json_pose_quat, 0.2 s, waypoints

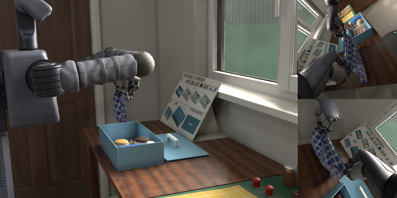R 506 115 197, 1 0 -100, 93 36 1, 0, tips 14 37 125, 23 49 125, 7 48 126, -10 43 56, -22 42 51. L 535 308 185, 0 0 -100, -10 100 0, 0, tips 10 -38 122, 23 -44 123, 8 -52 128, -10 -43 56, -22 -42 51. Base. Camera -189 -1437 508, 45 87 -19, 89 -46 -3
{"right": {"position": [0.506, 0.115, 0.197], "rotation": [0.002, 0.568, 0.823, 0.004], "gripper": 0.000, "thumb": [0.014, 0.037, 0.125], "index": [0.023, 0.049, 0.125], "middle": [0.007, 0.048, 0.126], "ring": [-0.010, 0.043, 0.056], "little": [-0.022, 0.042, 0.051]}, "left": {"position": [0.535, 0.308, 0.185], "rotation": [0.002, -0.050, 0.999, -0.002], "gripper": 0.000, "thumb": [0.010, -0.038, 0.122], "index": [0.023, -0.044, 0.123], "middle": [0.008, -0.052, 0.128], "ring": [-0.010, -0.043, 0.056], "little": [-0.022, -0.042, 0.051]}, "base": [0.000, 0.000, 0.000]}

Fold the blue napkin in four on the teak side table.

{"right": {"position": [0.476, 0.117, 0.174], "rotation": [0.001, 0.566, 0.825, 0.000], "thumb": [0.018, 0.068, 0.111], "index": [0.019, 0.034, 0.118], "middle": [0.004, 0.033, 0.117], "little": [-0.021, 0.042, 0.051]}, "left": {"position": [0.507, 0.315, 0.162], "rotation": [0.000, -0.054, 0.999, 0.000], "thumb": [0.018, -0.057, 0.113], "index": [0.018, -0.033, 0.119], "middle": [0.004, -0.033, 0.117], "ring": [-0.011, -0.042, 0.056], "little": [-0.021, -0.042, 0.051]}}
